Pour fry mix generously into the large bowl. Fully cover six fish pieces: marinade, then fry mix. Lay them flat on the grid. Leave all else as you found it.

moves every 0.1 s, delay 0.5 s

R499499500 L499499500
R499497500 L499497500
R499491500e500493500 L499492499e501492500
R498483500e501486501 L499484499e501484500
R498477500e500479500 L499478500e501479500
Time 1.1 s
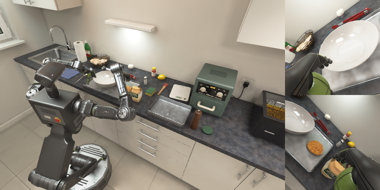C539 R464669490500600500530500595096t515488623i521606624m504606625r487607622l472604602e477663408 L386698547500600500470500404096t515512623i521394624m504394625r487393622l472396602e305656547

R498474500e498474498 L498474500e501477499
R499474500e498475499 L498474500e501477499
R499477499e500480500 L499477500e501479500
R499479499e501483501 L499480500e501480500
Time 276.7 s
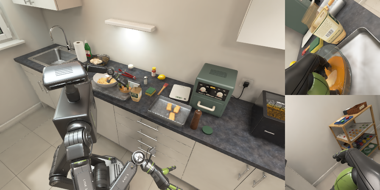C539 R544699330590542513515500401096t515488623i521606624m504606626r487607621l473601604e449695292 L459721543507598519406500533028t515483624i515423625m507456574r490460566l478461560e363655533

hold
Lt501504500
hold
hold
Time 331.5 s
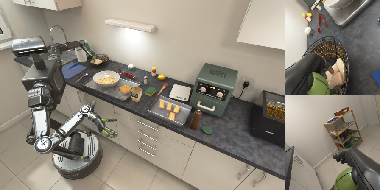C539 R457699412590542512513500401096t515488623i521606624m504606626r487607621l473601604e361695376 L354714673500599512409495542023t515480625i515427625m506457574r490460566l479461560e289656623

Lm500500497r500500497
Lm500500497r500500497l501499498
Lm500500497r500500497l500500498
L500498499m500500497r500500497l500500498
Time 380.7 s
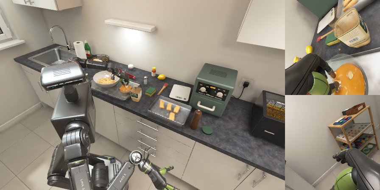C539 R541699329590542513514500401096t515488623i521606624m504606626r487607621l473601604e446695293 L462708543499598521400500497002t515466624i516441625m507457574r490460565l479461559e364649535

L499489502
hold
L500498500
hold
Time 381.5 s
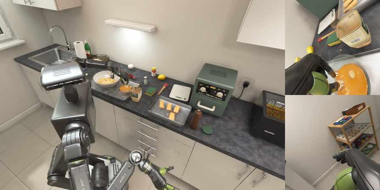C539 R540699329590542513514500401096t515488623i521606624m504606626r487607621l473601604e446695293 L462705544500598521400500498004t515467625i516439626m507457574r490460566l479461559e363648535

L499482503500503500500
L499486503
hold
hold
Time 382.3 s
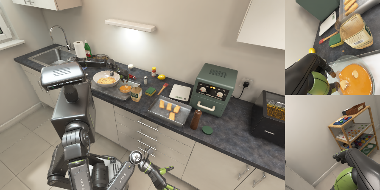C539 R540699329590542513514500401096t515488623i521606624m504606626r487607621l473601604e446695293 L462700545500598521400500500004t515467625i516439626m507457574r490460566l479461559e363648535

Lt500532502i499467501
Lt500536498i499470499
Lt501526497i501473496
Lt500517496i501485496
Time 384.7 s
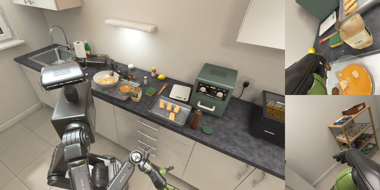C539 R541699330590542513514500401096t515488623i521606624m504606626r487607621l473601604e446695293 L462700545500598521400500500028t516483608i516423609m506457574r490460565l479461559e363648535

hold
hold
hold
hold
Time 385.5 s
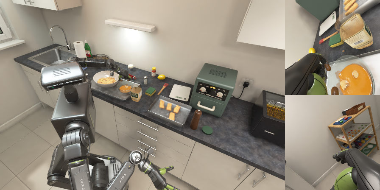C539 R541699330590542513514500401096t515488623i521606624m504606626r487607621l473601604e446695293 L462700545500598521400500500026t516482607i516424608m506457574r490460566l478461559e363648535

L499509504
L500509504
L500510504
L499510503
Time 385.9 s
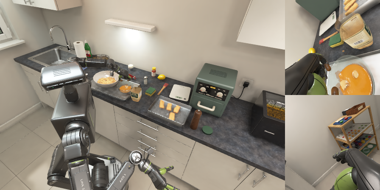C539 R541699330590542513514500401096t515488623i521606624m504606626r487607621l473601604e446695293 L462701545500598521400500500026t516482607i516424608m506457574r490460566l478461559e363648535

L499510503
L499508504
L500505502
hold
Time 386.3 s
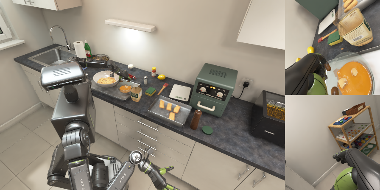C539 R540699330590542513514500401096t515488623i521606624m504606626r487607621l473601604e446695293 L462705547500598521400500500026t516482607i516424608m506457574r490460566l478461559e363648535

hold
L499499500
hold
hold
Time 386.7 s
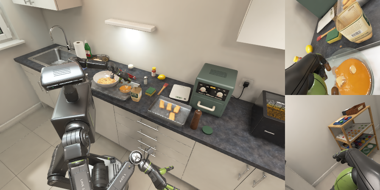C539 R541699330590542513514500401096t515488623i521606624m504606626r487607621l473601604e446695293 L461709549500598521400500500026t516482607i516424608m506457574r490460566l478461559e363648535

hold
hold
hold
hold
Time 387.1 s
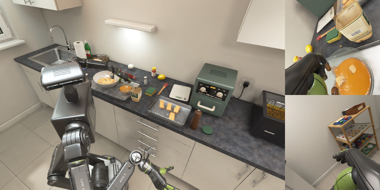C539 R541699330590542513514500401096t515488623i521606624m504606626r487607621l473601604e446695293 L461709549500598521400500500026t516482607i516424608m506457574r490460566l478461559e363648535

hold
hold
hold
hold
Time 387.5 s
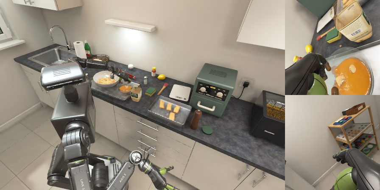C539 R541699330590542513514500401096t515488623i521606624m504606626r487607621l473601604e446695293 L461709549500598521400500500026t516482607i516424608m506457574r490460566l478461559e363648535

hold
hold
hold
hold
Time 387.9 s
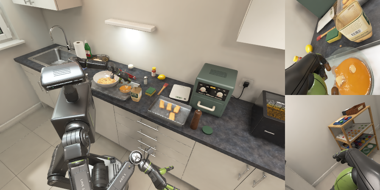C539 R541699330590542513514500401096t515488623i521606624m504606626r487607621l473601604e446695293 L461709549500598521400500500026t516482607i516424608m506457574r490460566l478461559e363648535

hold
hold
hold
hold
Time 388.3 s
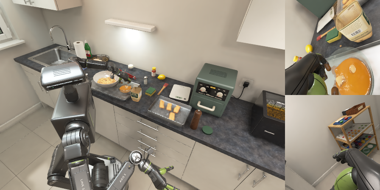C539 R541699330590542513514500401096t515488623i521606624m504606626r487607621l473601604e446695293 L461709549500598521400500500026t516482607i516424608m506457574r490460566l478461559e363648535

hold
hold
hold
hold
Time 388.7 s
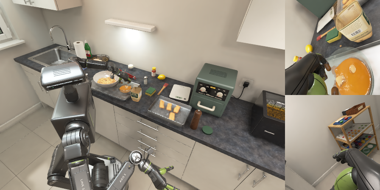C539 R541699330590542513514500401096t515488623i521606624m504606626r487607621l473601604e446695293 L461709549500598521400500500026t516482607i516424608m506457574r490460566l478461559e363648535

hold
hold
hold
hold
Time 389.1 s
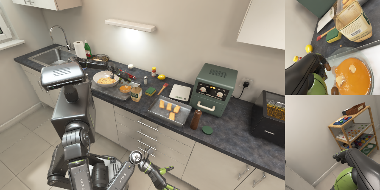C539 R541699330590542513514500401096t515488623i521606624m504606626r487607621l473601604e446695293 L461709549500598521400500500026t516482607i516424608m506457574r490460566l478461559e363648535

hold
hold
hold
hold
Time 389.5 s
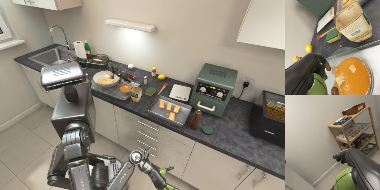C539 R541699330590542513514500401096t515488623i521606624m504606626r487607621l473601604e446695293 L461709549500598521400500500026t516482607i516424608m506457574r490460566l478461559e363648535

hold
hold
hold
hold
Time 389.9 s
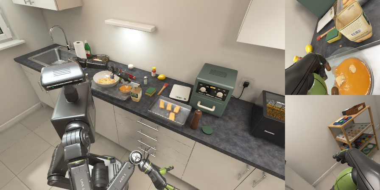C539 R541699330590542513514500401096t515488623i521606624m504606626r487607621l473601604e446695293 L461709549500598521400500500026t516482607i516424608m506457574r490460566l478461559e363648535

hold
hold
hold
hold
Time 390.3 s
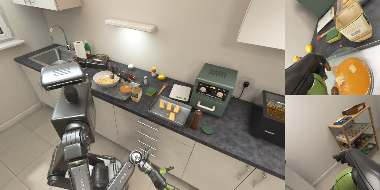C539 R541699330590542513514500401096t515488623i521606624m504606626r487607621l473601604e446695293 L461709549500598521400500500026t516482607i516424608m506457574r490460566l478461559e363648535

hold
L500493497
L500487495
L500484495
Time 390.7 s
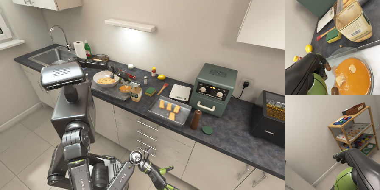C539 R541699330590542513514500401096t515488623i521606624m504606626r487607621l473601604e446695293 L461709549500598521400500500026t516482607i516424608m506457574r490460566l478461559e363648535

L500485495
L500491497
L500497499
hold
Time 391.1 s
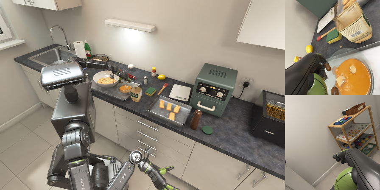C539 R541699330590542513514500401096t515488623i521606624m504606626r487607621l473601604e446695293 L461708548500598521400500500026t516482607i516424608m506457574r490460566l478461559e363648535

hold
hold
Lt501502504i499497506
Lt502509513i498487514
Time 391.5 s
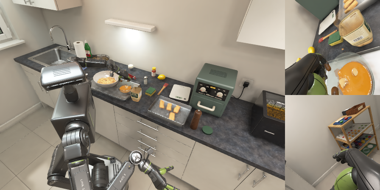C539 R540699329590542513514500401096t515488623i521606624m504606626r487607621l473601604e446695293 L461703547500598521400500500026t516482607i516424608m506457574r490460566l478461559e362647534

Lt500519516i499475515
Lt495525512i500473509
Lt497521505i501485503
Lt500512500
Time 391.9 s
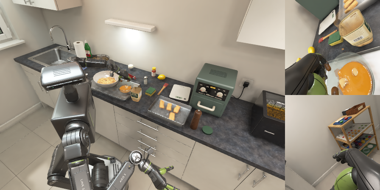C539 R541699330590542513514500401096t515488623i521606624m504606626r487607621l473601604e446695293 L461703547500598521400500500026t516482607i516424608m506457574r490460566l478461559e362647534

Lt502504499i500500501
Lt501502500
hold
Lt500498500i500501500
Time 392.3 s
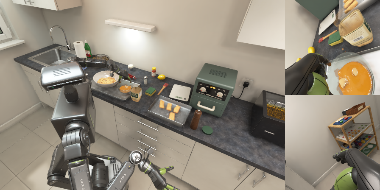C539 R541699330590542513514500401096t515488623i521606624m504606626r487607621l473601604e446695293 L461703547500598521400500500063t514504624i515396623m506457574r490460566l478461559e362647534

Lt500488501i500512501
Lt500487501i500512501
Lt500486501i500510500
Lt500487500i500509499
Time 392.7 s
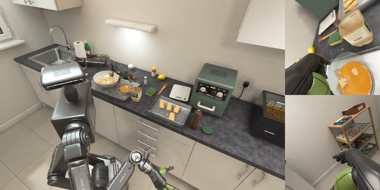C539 R541699330590542513514500401096t515488623i521606624m504606626r487607621l473601604e446695293 L461703547500598521400500500071t515512623i515396624m506457574r490460566l478461559e362647534

Lt500487500i500510500
Lt500487500i500511500
Lt500489500i500512500
Lt500497500i500504500
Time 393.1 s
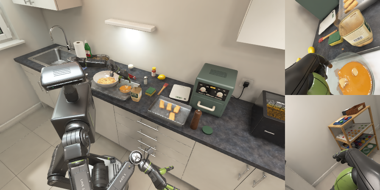C539 R541699330590542513514500401096t515488623i521606624m504606626r487607621l473601604e446695293 L461703547500598521400500500053t515501624i515408626m506457574r490460566l478461559e362647534

Lt500498500i500505500
Lt500498500
Lt500497500
Lt500496499i500505499
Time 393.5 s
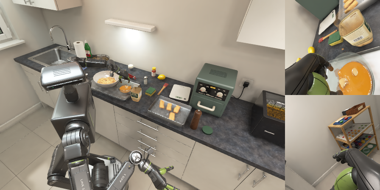C539 R541699330590542513514500401096t515488623i521606624m504606626r487607621l473601604e446695293 L461703547500598521400500500032t515486624i515420626m506457574r490460566l478461559e362647534

Lt500499500i500501500
hold
hold
hold
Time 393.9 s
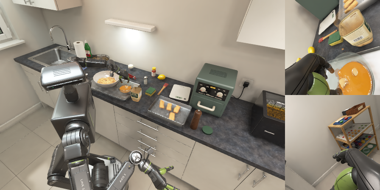C539 R541699330590542513514500401096t515488623i521606624m504606626r487607621l473601604e446695293 L461703547500598521400500500025t515482624i515426626m506457574r490460566l478461559e362647534

hold
hold
hold
hold
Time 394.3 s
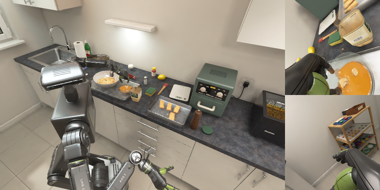C539 R541699330590542513514500401096t515488623i521606624m504606626r487607621l473601604e446695293 L461703547500598521400500500023t515480624i515427625m506457574r490460566l478461559e362647534

hold
hold
L500502500501499498500
L501506500502497495500
